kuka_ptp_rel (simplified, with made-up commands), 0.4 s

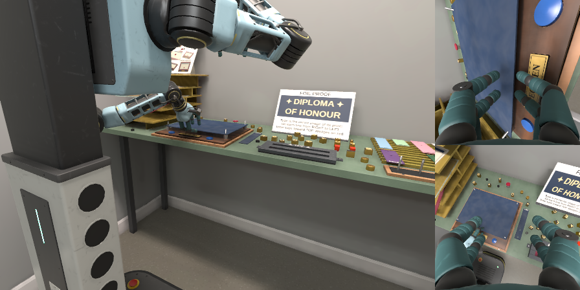R joints 78 35 -44 110 -116 102 -51, 532 -117 1177, 58 21 -79, 34 -94 0, 79, tips 18 -48 131, 19 48 131, -19 48 131, -19 -48 131. L joints 9 6 -39 111 164 80 -142, 504 54 857, 69 -1 -73, -73 1 -69, 25, tips 19 21 130, 19 -20 131, -19 -20 130, -19 21 131. Torso joints 700. Base. Camera -350 -513 1074, 85 44 -29, 46 -89 2

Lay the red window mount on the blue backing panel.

R: PTP_REL {A1 -0.03, A2 0.02, A3 0.00, A4 -0.08, A5 0.00, A6 -0.06, A7 -0.08}
R: GRIP(79.7)
L: PTP_REL {A1 -4.22, A2 2.14, A3 -3.47, A4 9.58, A5 -7.31, A6 0.76, A7 1.75}
L: GRIP(22.0)
L: SET_thumb({thumb_x -0.5, thumb_y 0.1, thumb_z 1.0})
L: SET_index({index_x 0.0, index_y 0.3, index_z -1.0})
L: SET_middle({middle_x 0.0, middle_y 0.7, middle_z -0.1})
L: SET_ring({ring_x 0.0, ring_y 0.1, ring_z -0.2})
